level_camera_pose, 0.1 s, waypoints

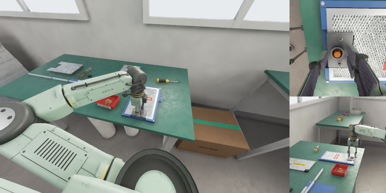R -34 484 336, 0 100 0, 24 0 97, 41. Base. Head 13 47. Camera 530, 0 73 68, 100 0 0
R492621334500600500524500597041 B500500500 E500500

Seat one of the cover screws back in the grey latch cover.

R492622334500600500524500597041 E504500
